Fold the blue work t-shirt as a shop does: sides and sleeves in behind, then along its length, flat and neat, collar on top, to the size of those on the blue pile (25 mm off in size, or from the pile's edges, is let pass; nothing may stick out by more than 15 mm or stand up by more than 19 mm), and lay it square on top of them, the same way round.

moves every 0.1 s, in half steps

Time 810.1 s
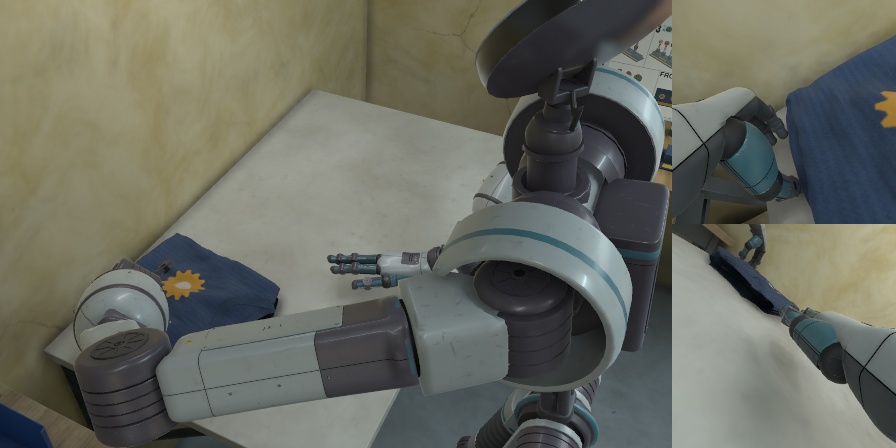C541 R524798530458589518412455514035t572628592i537677619m507690626e641699583 L383782486500600500589500454064t521484654i530400655m506399655e437673375

L505502509
L506502508
L508502506
L505500507
L503500505t501501500
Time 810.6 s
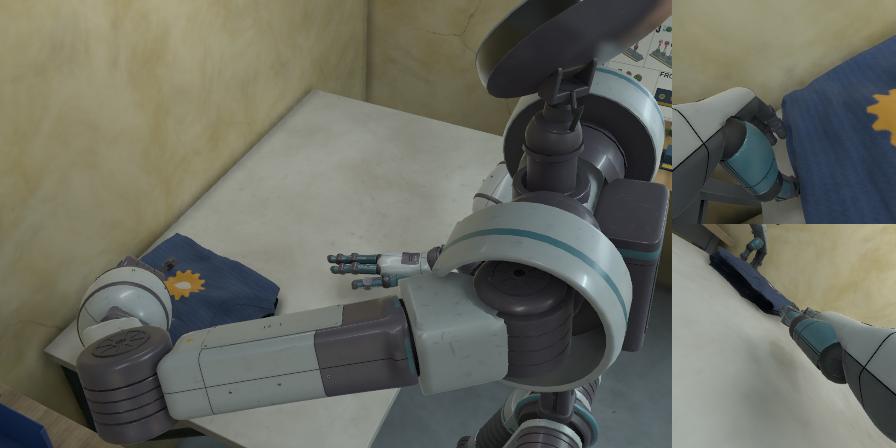C541 R524798530458589518412455514035t572628592i537677619m507690626e641699583 L384782488500600501589500454064t521484654i530400655m506399655e437674376

hold
L502500501
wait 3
L502500501
L503500503
L502500504
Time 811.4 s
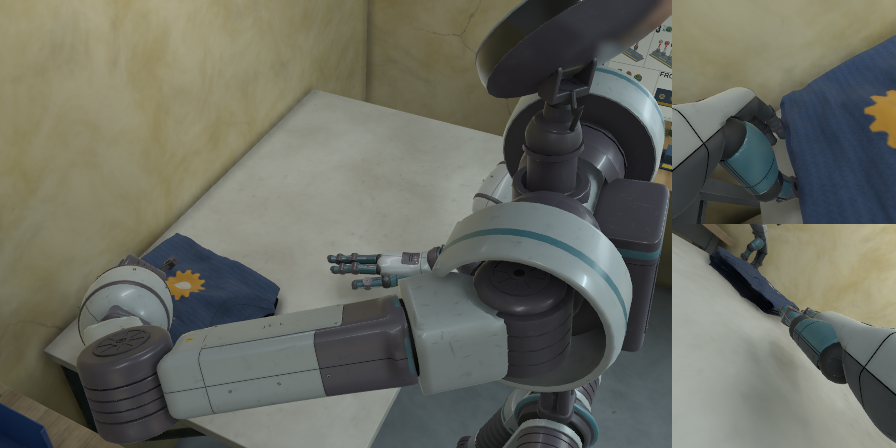C541 R524798530458589518412455514035t572628592i537677619m507690626e641699583 L385782489500600500589500454064t521485653i530400655m506399655e437674377

L502500504
hold
hold
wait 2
L497500497e499492502
L494500492
